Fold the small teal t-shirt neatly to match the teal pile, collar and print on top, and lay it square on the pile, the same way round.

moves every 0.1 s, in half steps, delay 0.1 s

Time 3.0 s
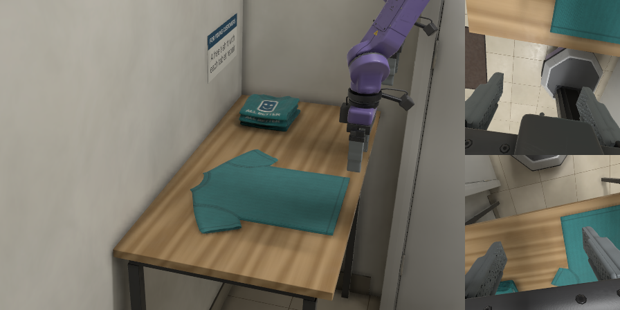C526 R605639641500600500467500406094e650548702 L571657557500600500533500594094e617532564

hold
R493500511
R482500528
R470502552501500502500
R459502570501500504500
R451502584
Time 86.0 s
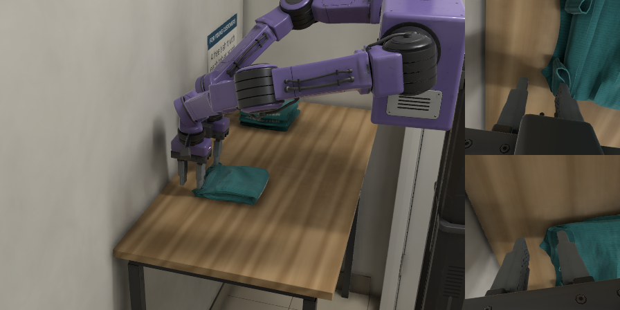C526 R486702644493600497595506469036e549605687 L475703613497600506595505470036e515610544

R505430497 L506430500503500505500
R520428493500500500504 L518428494500500500504e494458466
R532438490499500496500 L532438490499500496500
R538452489498500493500 L538452487498500493500
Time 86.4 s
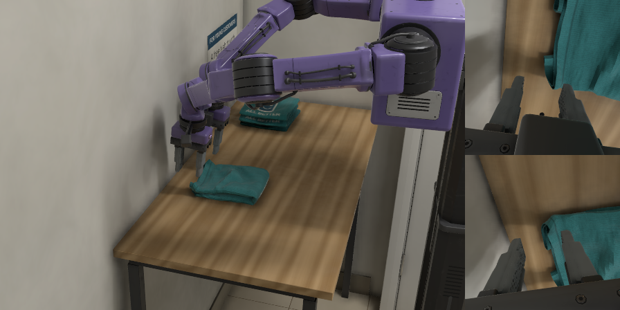C526 R485692644487599499594512469046e550598691 L475693613491599508595511470046e513603540

R532470490498500493500 L532472490
hold
hold
L502498499
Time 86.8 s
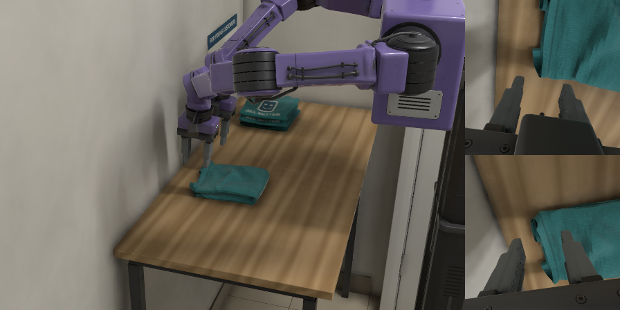C526 R490686643490599498595509469046e551593693 L480687612494600507595508470046e513600536

hold
hold
hold
Re493478486
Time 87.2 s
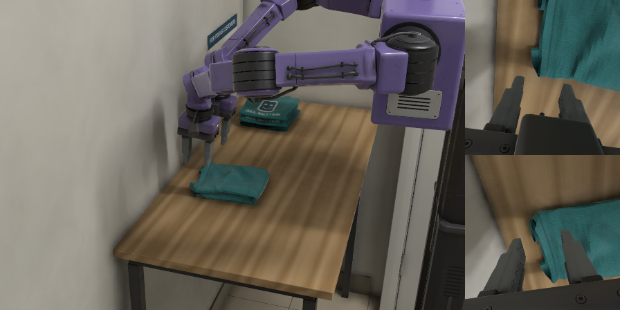C526 R490686643491600498595508469046e551593693 L480687611494600507595508470046e513599536

Re487454470
R500500500e483430452
Re483422440
Re485420430
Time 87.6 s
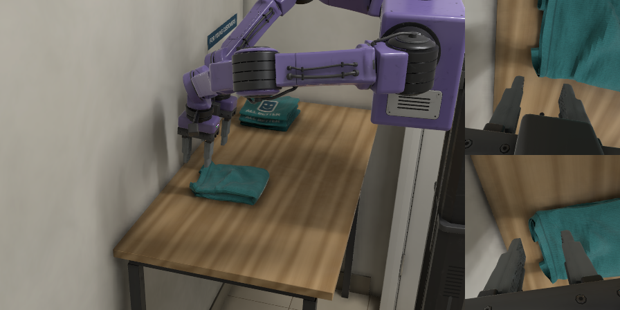C526 R490686642491600498595508469046e549585688 L480687611494600507595508470046e513599536

Re487428424
Re491436423
Re493454438
hold
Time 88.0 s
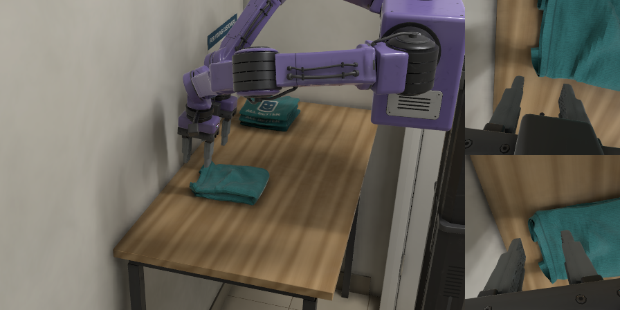C526 R490686642491600498595508469046e548576679 L480687611494600507595508470046e513599536

hold
hold
hold
hold
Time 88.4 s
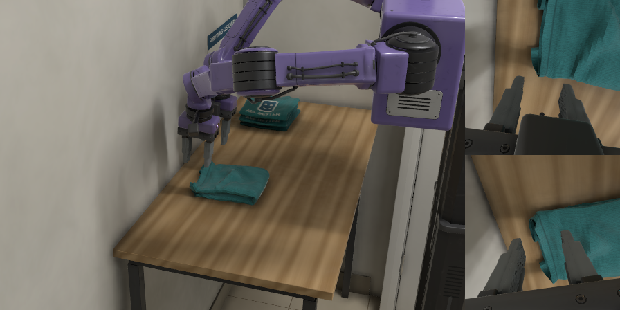C526 R490686643491600498595508469046e547573675 L480687611494600507595508470046e513599536

hold
R518500494502500499500 L520500495501500498500
R538500487 L538500489
R561500481503500497500 L560500483503500497500
R575502474503500495500 L572502477505500495500e503492455
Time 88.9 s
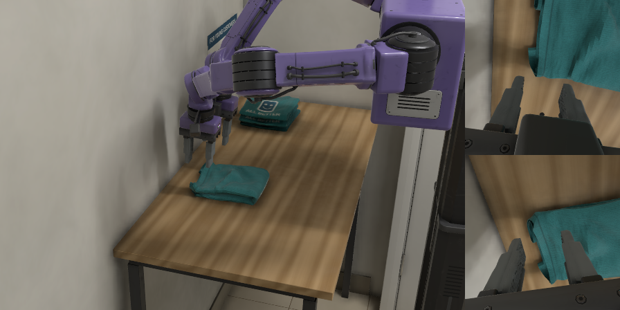C526 R492686642491600499595508469046e548572674 L482687611495600507595507470046e513599535

R582506472504500493500 L581506474506500493500e505496450
R584514472506500493500 L586512473506500493500e506502452
R582522472506500493500 L585520475506502491500
R577528474506502493500 L583526476506502491500
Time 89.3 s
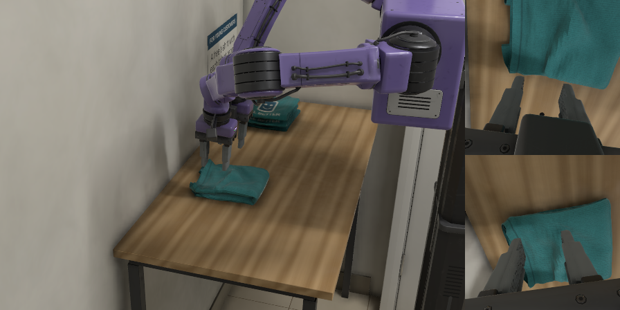C526 R505687637494600501595506469046e549565668 L495688607498599510595505470046e514598526

R568534478504502491500 L576534478506502491500
R559538480504500491500 L567538480506500491500
R548542483504500493500 L558542484e506524477
R538544487504500493500 L547542485504500493500
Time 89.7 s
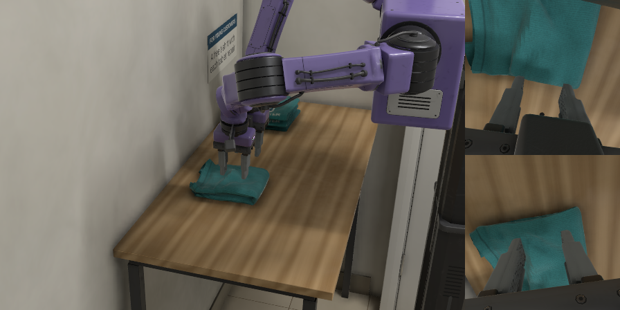C526 R515692634498600504595503469046e548566661 L506693603502599514595502470046e515600522

R529542491503500495500 L538542489503500495500
R520538493503500495500 L529538491503500495500
R511526497 L518526494503500497500
L509516496
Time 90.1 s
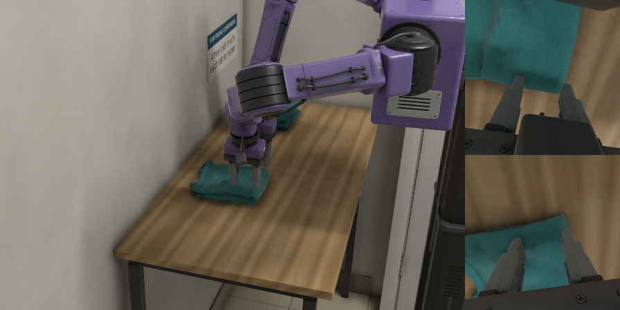C526 R519698632501600505595501469046e547569658 L512698602504599515595501470046e515603521

hold
hold
hold
hold
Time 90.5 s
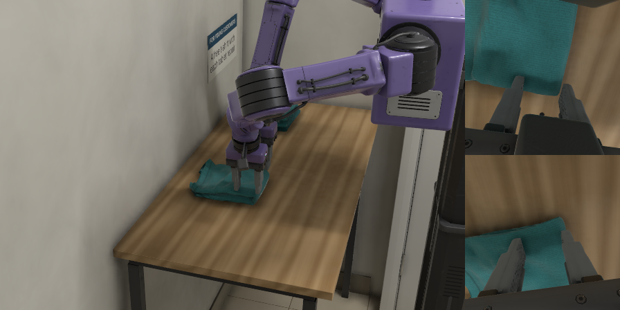C526 R520700632502600506595500469046e546571657 L513700601505599516595500470046e515604520

R500506500 L499506502
R501514502 L499514502
R501524502 L499522504
R501528502 L499528504
R501530502 L499528504
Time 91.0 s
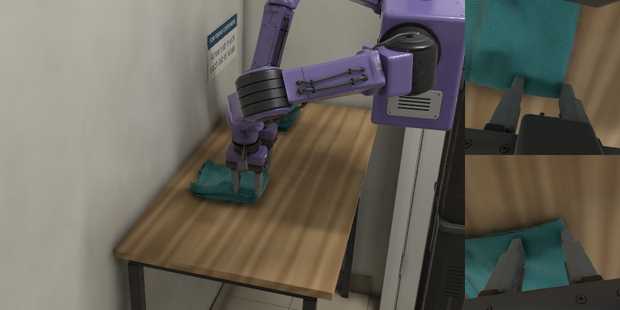C526 R520702633502600506595500469046e546572657 L513702602505599516595500470046e515605521

R499526502 L497526503
L498518501
hold
hold
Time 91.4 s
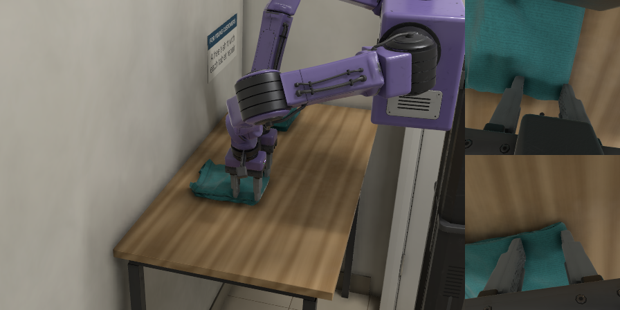C526 R520706633502600506595500469045e544575656 L512706602505599516595500470046e515607523

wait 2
R500502500
L501502502
R500504500 L501504502
L501506502
R499504502 L500506500
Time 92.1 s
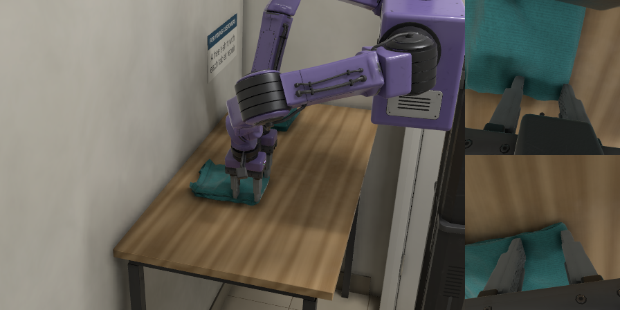C526 R520706633502600506595500469045e544575656 L512707602505599516595500470046e515607523

L500508500
R500504500 L500508500
R500504500
hold
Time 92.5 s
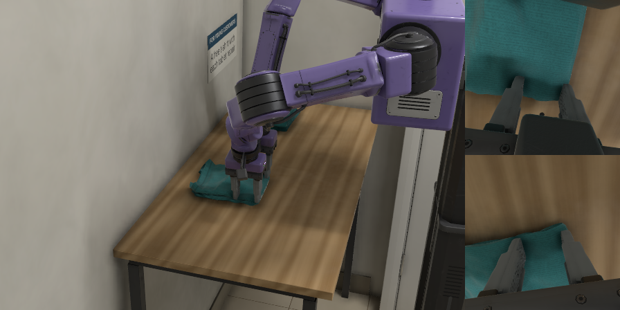C526 R520707633502600506595500469045e544576656 L512708602505599516595500470046e515608523

R500504500
L499504502
R500504500
hold
R499504502 L500506500
hold
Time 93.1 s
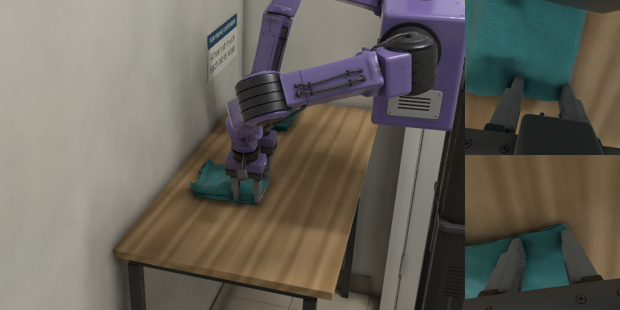C526 R520707633502600506595500469045e544576655 L512708603505599516595500470046e515608524

hold
R500504500
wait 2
R500502500
hold
R500502500500500500496 L500504500500500500496
R498504501 L498504501
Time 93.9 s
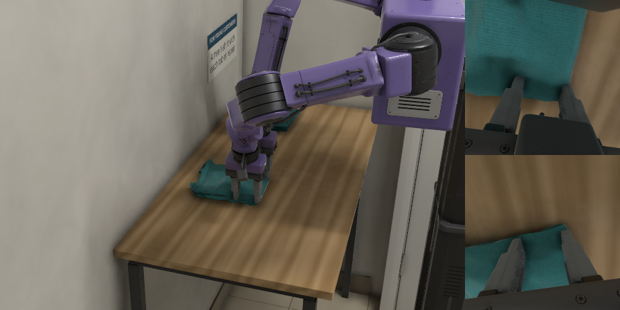C526 R520707633502600506595500469045e544576655 L513708603505599516595500470046e515608524

R496504501500500500496 L496504501500500500496
R495504503 L493504502
R493502502500500500496 L493506502498500499496
R493504502 L493506502
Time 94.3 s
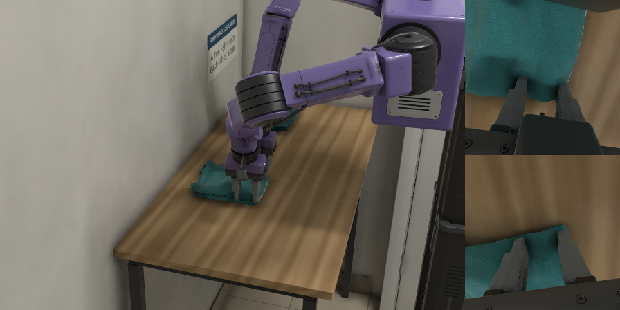C526 R520708633501600506595500469038e544577655 L512708603505598516595500470038e515608524

R493504502500500500495 L493506502500500500495
R493504504 L491504502500500500500
R493504504500500500496 L493504502500500500496
R491504504 L491506502
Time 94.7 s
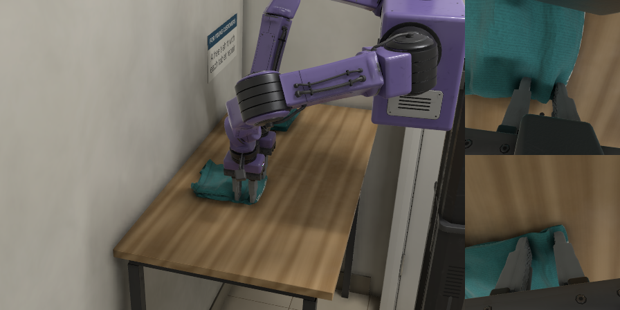C526 R519708633501600506595501469026e544577656 L511708603505599516595500470026e515608524

R491504504500500500496 L491506502500500500496
R491506504 L491506502
R493506504500500500495 L491506502500500500495
R493506504 L491506502
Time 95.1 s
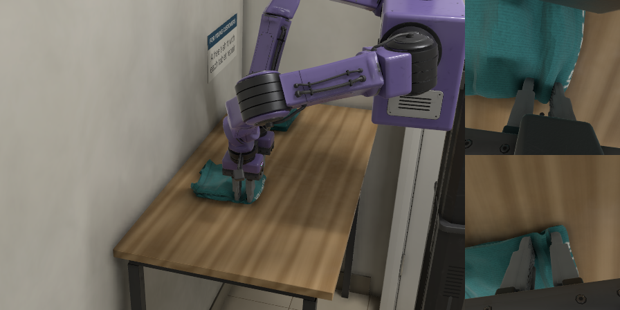C526 R518708634501600506595501469022e544578657 L510708603505599516595500470022e515608525

R493504502501500498495 L491506502498500499496
R493506502
R493506502501500498495 L493506502500500500494
L494506500500500500500
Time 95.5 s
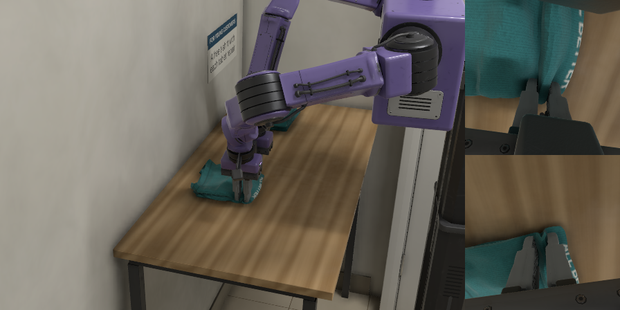C526 R518708634502600506595500469015e544578657 L510708604505599516595500470015e515608525

R497506503502500501494 L496506501500500500497
hold
hold
R497506503500500500500
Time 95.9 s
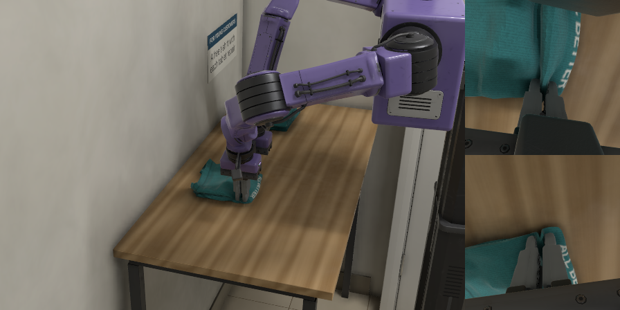C526 R517708634501600506595500469009e544579657 L509708604505599516595500470008e515608525

hold
hold
hold
hold
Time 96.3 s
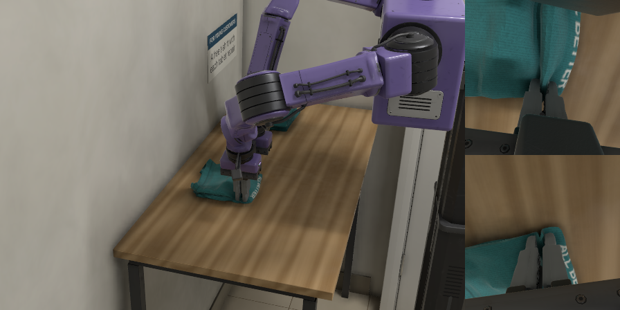C526 R517708634501600506595501469008e544579657 L509708604505599516595500470008e515608525

hold
hold
hold
hold
hold
L496508501
hold
L496506499
hold
hold
hold
hold
L496508501
hold
L498506499
hold
L496506499
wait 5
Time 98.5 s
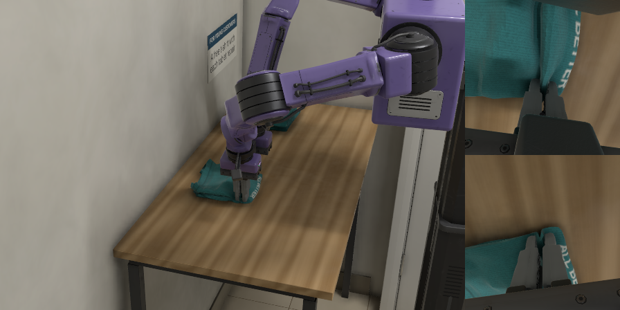C526 R517708634501600506595501469008e544579657 L509708604505598516595500470008e515608525

hold
hold
hold
L498508499
hold
hold
L496506499
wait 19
R498506501500500500504 L496508501500500500505
R495504503 L493506502
R491504504500500500505 L489504501500500500505
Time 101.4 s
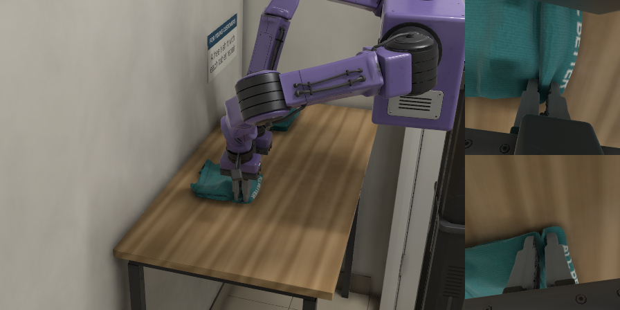C526 R517708634501600506595501469013e544579657 L509709604505598517595500470013e515608525

R488502505 L487504503
R488504505500500500505 L487504503498500499505
R488502505
R491504504501500498505 L489504501498500499505
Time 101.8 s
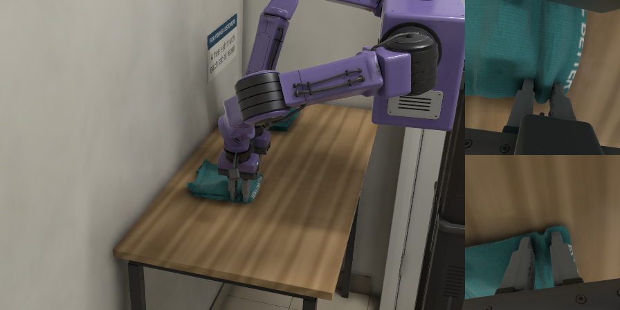C526 R516708634501600506595501469023e543579658 L508708604506598516595500470023e515608526

R489502503 L489504501
R491504504502500501505 L489504503500500500506
R489504503 L489504503
R491504504500500500505 L491502504500500500505
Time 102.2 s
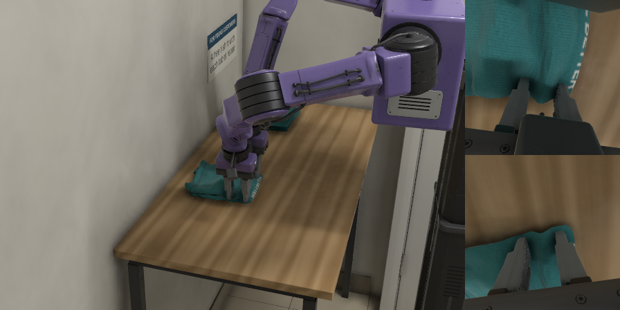C526 R514708635501600506595501469032e543580659 L506708605506599516595499470033e515608527

R489502503 L491502504
R491502504500500500505 L491504504500500500504
R491504504 L489504503
R491504504500500500504 L491502502500500500505
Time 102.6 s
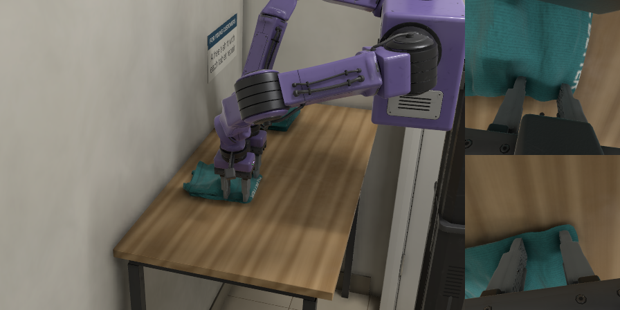C526 R513708635501600506595500469042e543580659 L505708605506599516595499470041e515608527

hold
L494502500
R498502501
R498502501 L496504501
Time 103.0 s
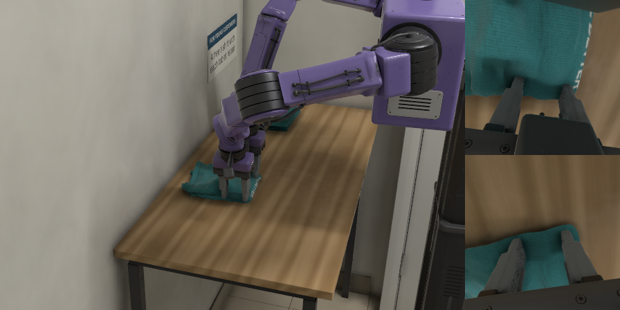C526 R513708635502600506595500469045e543581660 L505708605506598516595499470046e515608527

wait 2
R498494501 L498496499
R498488501 L498488499
R500480500 L500480500
R502478499 L502476499
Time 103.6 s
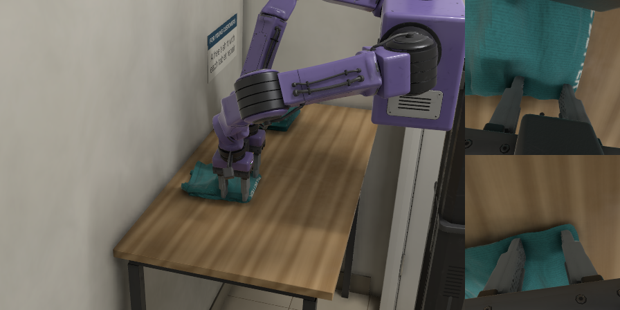C526 R512707636502600506595500469046e543579660 L505708605506599516595499470046e515607527

R509478496 L509478498
R516482496 L516482496
R518488494 L518488494
R518494494 L520494495
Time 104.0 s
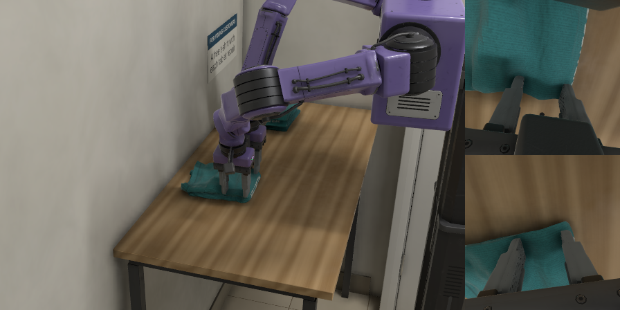C526 R513704635502600506595500469046e544577660 L505705605506599516595499470046e514606526

R514496495
hold
R504500499
hold
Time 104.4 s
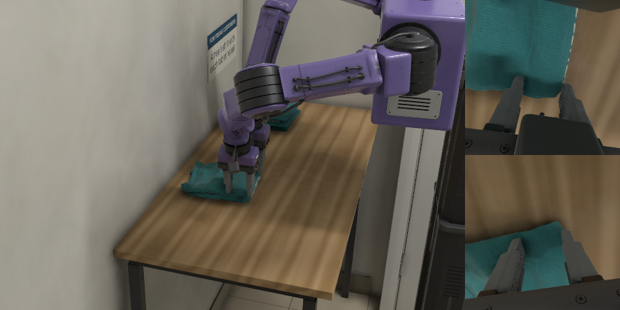C526 R516703635502600506595500469046e545575659 L508704604506599516595499470046e514605525

hold
hold
R502502499500500500490 L502500501499500502490
R505502497 L502502499
R505506497 L502506499
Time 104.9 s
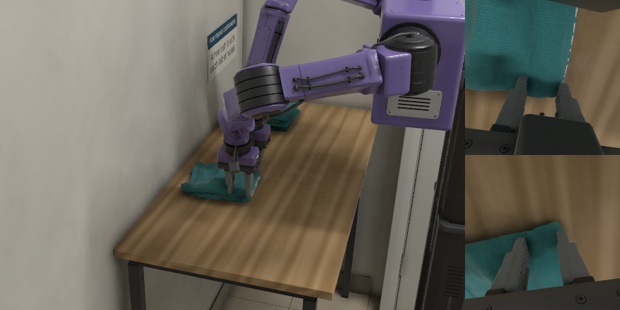C526 R516704634502600506595500469036e545575659 L508704604506599516595500470036e514605525

R502508499 L500510500
R500512500 L500512500
R500514500 L500514500
hold
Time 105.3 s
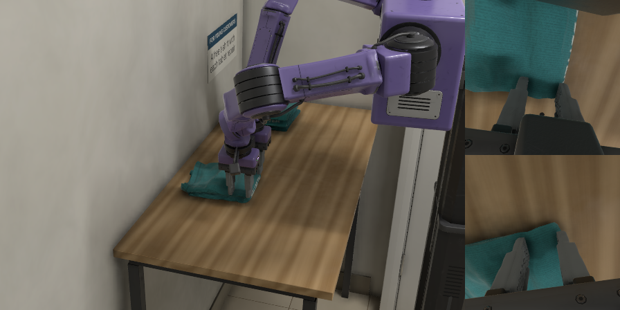C526 R516705634502600506595500469036e544576658 L508705604505599516595500470036e514605526

hold
hold
hold
hold
R500502500 L499502502
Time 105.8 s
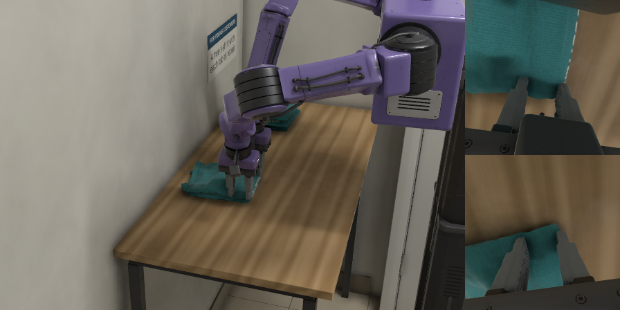C526 R516706634502600506595500469036e544577658 L508706604505599516595500470036e514606526

R500504500 L499504502
R500506500 L501508502
L502508501
R500506500 L502508501
R500506500 L499508502
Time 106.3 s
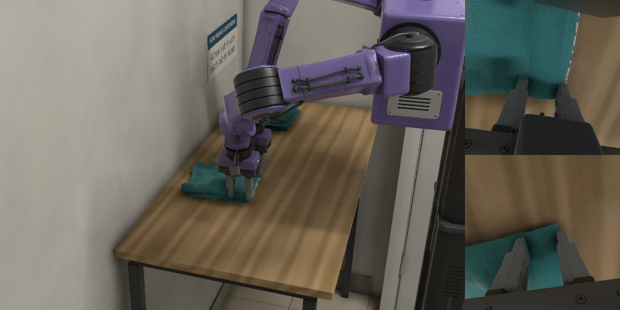C526 R516706634502600506595500469036e544577658 L508707604505599516595500470036e514606526

R500506500 L499508502
R499506502
R501508502
hold
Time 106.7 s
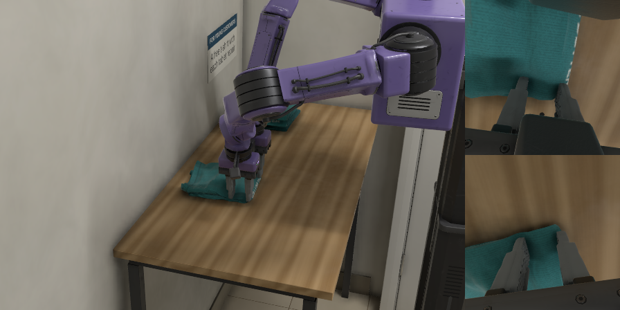C526 R516707634502600506595500469036e544578657 L508708604505599516595500470036e514607527

R500504500 L500504500
R500502500
R500504500
L500506500
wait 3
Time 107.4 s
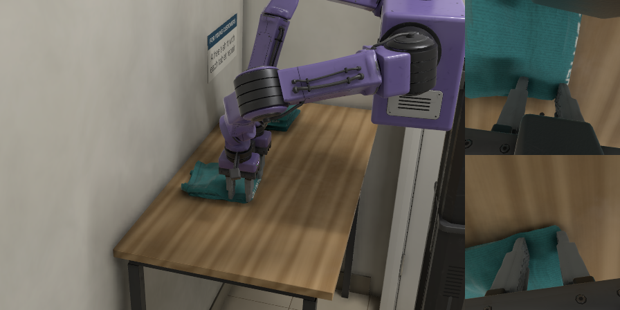C526 R516708634501600506595501469036e544578657 L508708604505599516595500470036e514607527

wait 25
R500504500
hold
R500506500 L500506500
hold
R499506502501500498496 L499506502500500500495
R498504501
R498506501501498498495 L498506501500500500496
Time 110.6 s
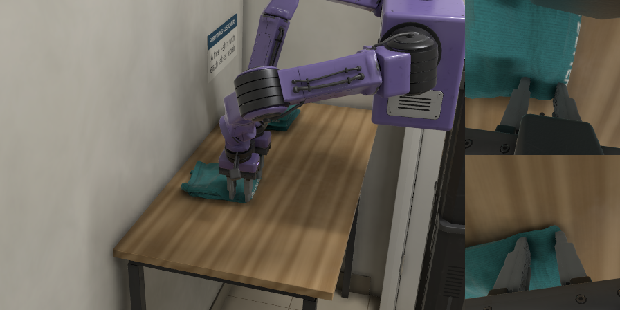C526 R516708634501600506595501469032e544579657 L508708605504599516595501470031e514607527

R495506503 L496506501
R495506503500500500496 L494506500500500500496
R493504502 L493506502
R493506502500500500495 L493508502499500498495
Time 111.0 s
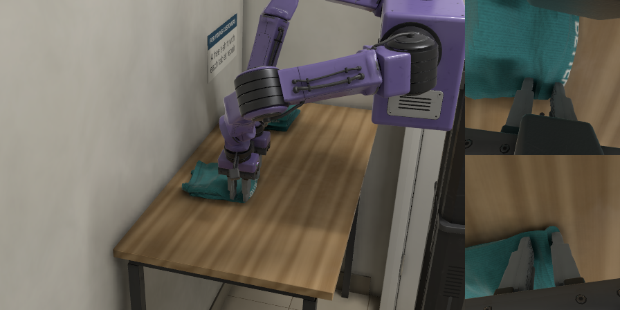C526 R516708634501600506595501469024e543579658 L508709605504599516595501470024e514607527

R493506504 L493506502
R493506504501500498495 L493506502499500498496
R491506504 L491506502
R491506504501500498496 L491508502500500500495
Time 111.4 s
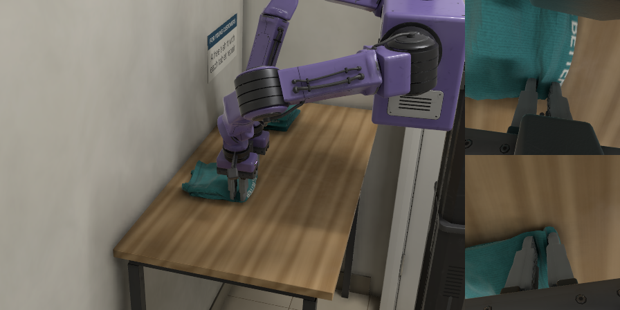C526 R515708635502600506595500469016e543580658 L507708605505599516595500469016e514607528

R491506504 L491508502
R491506504500500500495 L491506502500500500496
L491506502
R493506502500500500497 L491508502500500500497
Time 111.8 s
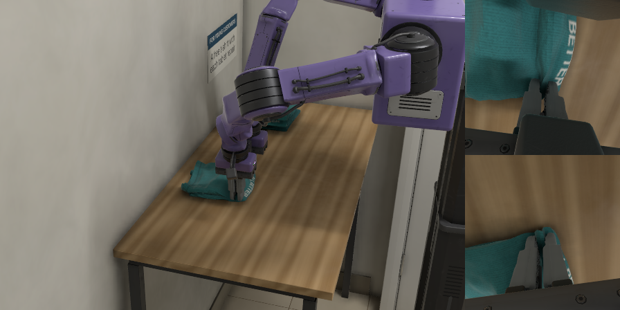C526 R514708635502600506595500469010e543580659 L506708605505599516595500469009e514607528

hold
hold
L496506499
R495508503
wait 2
R498506501
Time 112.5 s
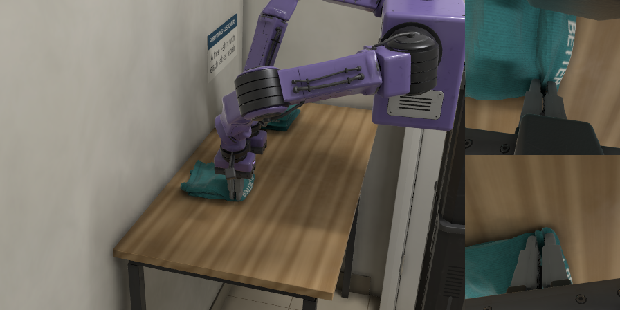C526 R514708635502600506595500469008e543580659 L505708606505598517595501469007e514607528

L496508501
hold
hold
L498506499
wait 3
R498504501
L498508499
R498506501
L498508499498500499500
L498506499
hold
hold
L496508499
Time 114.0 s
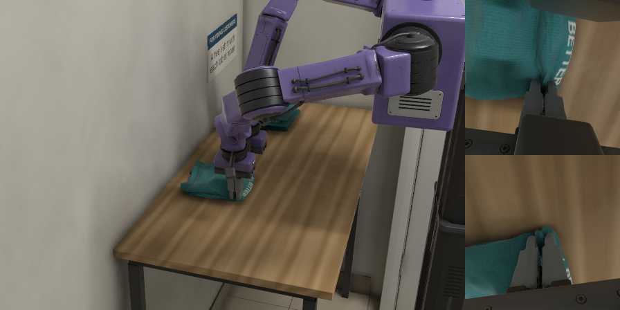C526 R514708635502600506595500469008e543580659 L505708606505599516595500469007e514607528

hold
hold
L498506499
hold
hold
hold
L498508499
hold
hold
hold
L496506499
hold
hold
L498508499
hold
hold
hold
L496506499
hold
hold
L498508499
hold
hold
L498506499
hold
hold
L496508499
hold
hold
L498506499
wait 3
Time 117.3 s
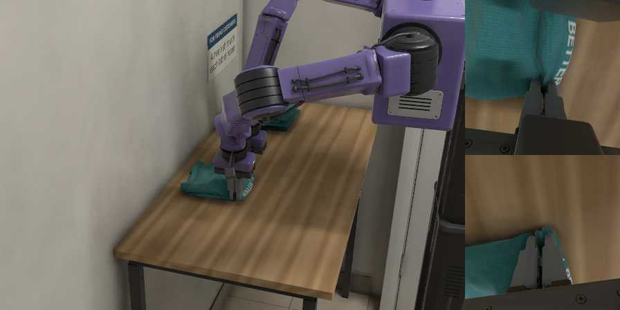C526 R514708635502600506595500469008e543580659 L505708606505599516595500469007e514607529

R495496503 L496498501
R495488503 L494490500
R493478502 L491480502
R493472502 L491472502
R494464500 L493464502
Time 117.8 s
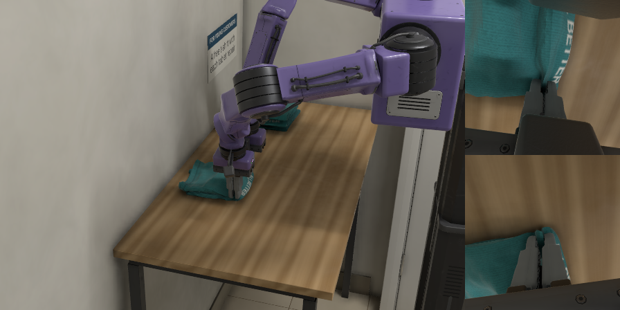C526 R513706635502600506595500469008e543579659 L504707606505599516595500469006e514606528

R496460501 L496460501
R496458501 L494456500
R494454500 L494454500e501478490
R496454501 L494452500e501478488
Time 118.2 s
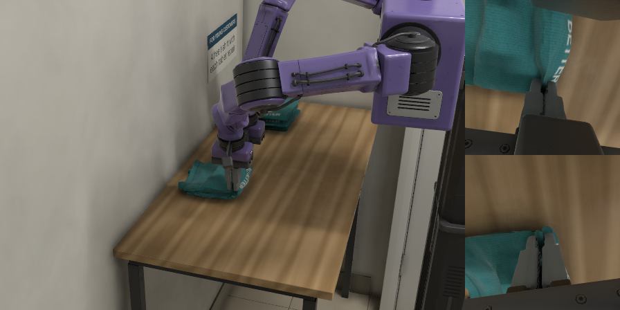C526 R512700636502600506595500469008e545574661 L503700606505599516595500469006e514601527

R496450499 L494450500e501476488
R498448499 L496448501e501474488
R498444499 L496444501
R498442499 L498442499
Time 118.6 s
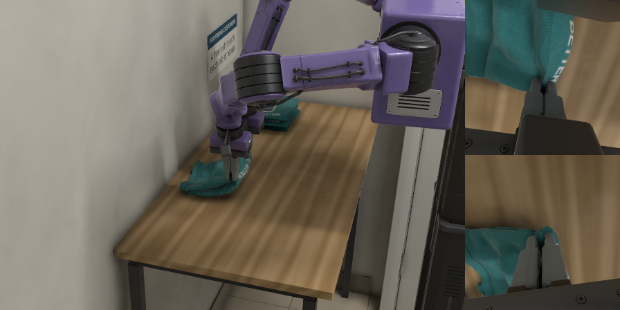C526 R511692636502600506595500469008e547568663 L503692606505599516595500469006e514597525

R499440498 L499440498
R499436496 L501436496
R499432496500498500500 L501430496500498500500e505464483
R502428494499496502500 L503426495501496498500e507462481
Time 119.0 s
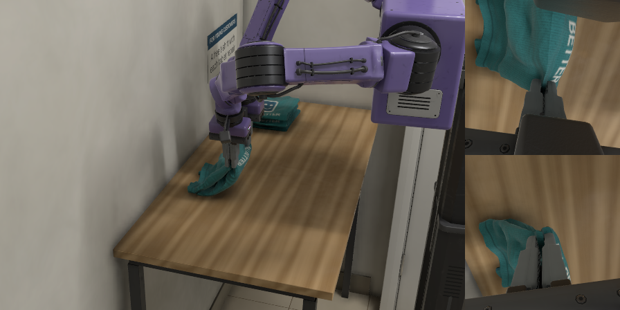C526 R511683635502600506595500469008e549563664 L502684606505599516595500469006e514593523

R502426494501496502500 L503422495501494498500e508462477
R502424494501494502500 L506422493500494500500e510460478
R502424494501492502500 L508422494500494500500
R502428494501492502500 L510428492500492500500
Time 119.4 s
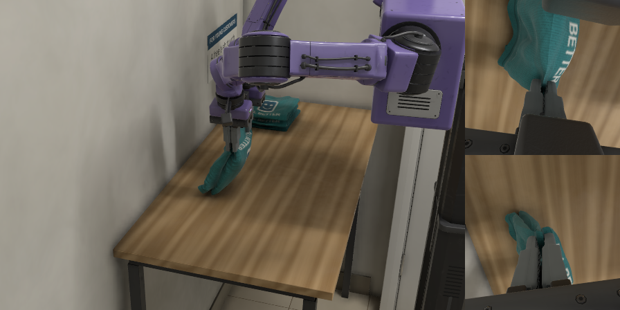C526 R511671634500600507596502472008e555554666 L503671605504599517596500473006e516586519

R502432494503490505500 L510432492501490498500
R502442492503490505500 L511440490501490498500
R502450492503488505500e525474508 L513448489501488498500
R502458492503486505500 L515456489500486500500
